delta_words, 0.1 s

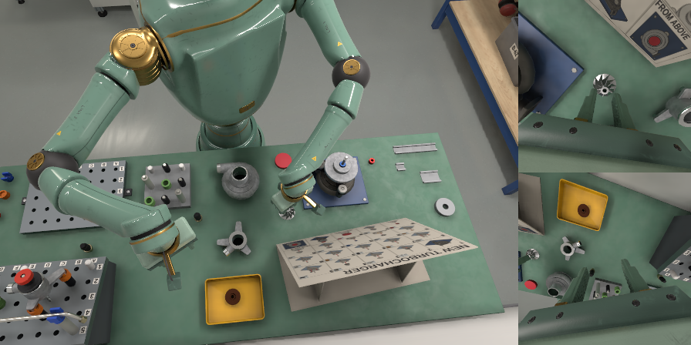R -177 758 148, 0 100 0, -82 0 -58, 58. L 100 952 328, 0 100 0, -81 0 -59, 28. Base. Camera 1014, 1 91 42, 100 -1 0

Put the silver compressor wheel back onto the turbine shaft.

R right 0 tipaway 0 L down 8 B500500500
